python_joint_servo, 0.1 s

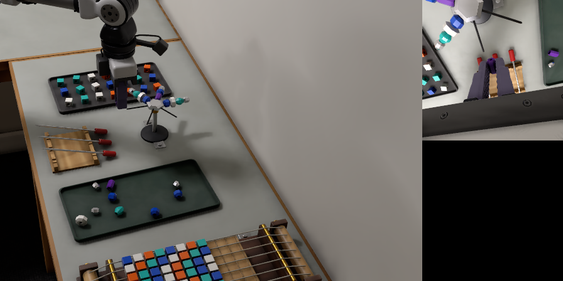R joints -60 90 87 108 89 92 -37, 719 50 119, 1 -1 -100, -20 -98 1, 12. Torso joints 646. Base. Camera 279 -969 930, 43 64 -64, 86 -50 7
arm.servo_j([-1.049, 1.567, 1.525, 1.886, 1.561, 1.605, -0.639])
arm.gripper.move(0.012)
torso.move(0.646)
base.move(0.000, 0.000, 0.000)

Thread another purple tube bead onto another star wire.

arm.servo_j([-1.068, 1.548, 1.555, 1.882, 1.590, 1.584, -0.624])
arm.gripper.move(0.000)
